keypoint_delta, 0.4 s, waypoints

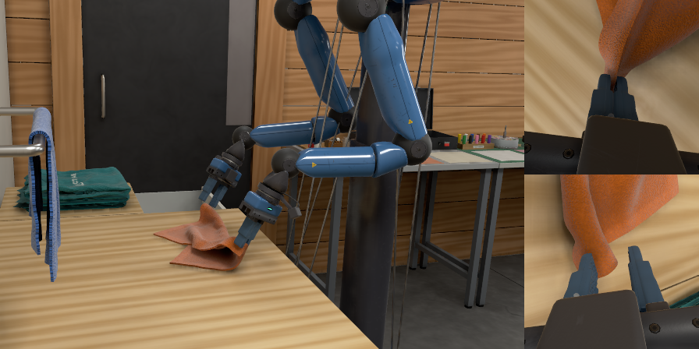R -143 509 1774, -45 83 -33, -66 -56 -50, 35. L -28 506 1399, -45 88 -14, 62 42 66, 4. Base. Camera 1384, 1 23 97, 100 -4 0

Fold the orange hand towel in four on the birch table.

R496499497510506507497496496 L500500500497498497503502503 B500500500
